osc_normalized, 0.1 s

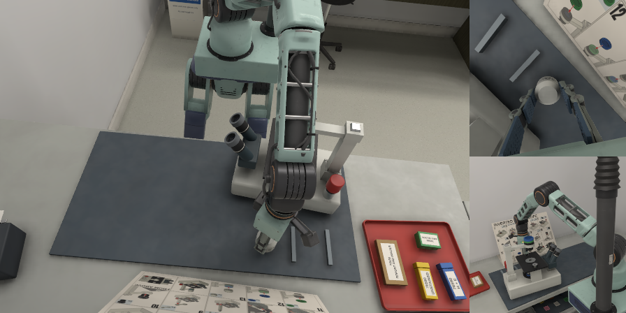R 604 153 54, 0 0 -100, 88 -48 0, 50. Base. Camera 862 56 767, -56 -1 -83, -9 99 5

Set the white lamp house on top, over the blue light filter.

[0.000, 0.000, 0.075, 0.000, 0.000, 0.000, 0.34, 0.000, 0.000, 0.000]
